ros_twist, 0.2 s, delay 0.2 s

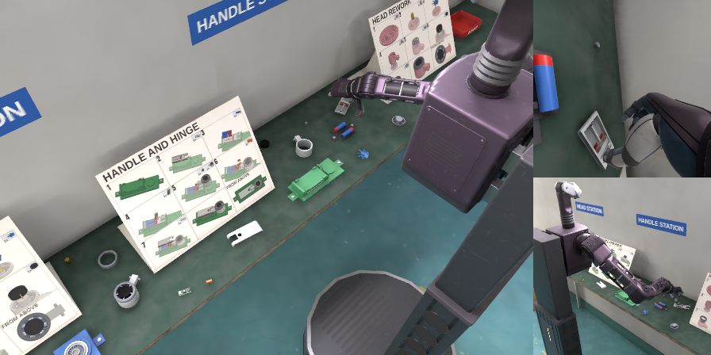R 554 -316 44, 23 -52 -82, 92 40 0, 33, tips 12 8 104, 13 71 105, 5 37 62, -8 34 55, -18 32 50. Base. Camera -123 637 1025, 47 -42 -78, -67 -74 0

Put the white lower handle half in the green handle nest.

twist: {linear: {x: -0.004, y: -0.008, z: -0.011}, angular: {x: -0.01, y: -0.01, z: 0.00}}
gripper: {position: 0.033}
thumb: {thumb_x: 0.000, thumb_y: 0.000, thumb_z: 0.000}
index: {index_x: 0.000, index_y: 0.000, index_z: 0.000}
middle: {middle_x: 0.000, middle_y: 0.000, middle_z: 0.000}
ring: {ring_x: 0.000, ring_y: 0.000, ring_z: 0.000}
little: {little_x: 0.000, little_y: 0.000, little_z: 0.000}
cmd_vel: {linear: {x: 0.000, y: 0.000}, angular: {z: 0.00}}
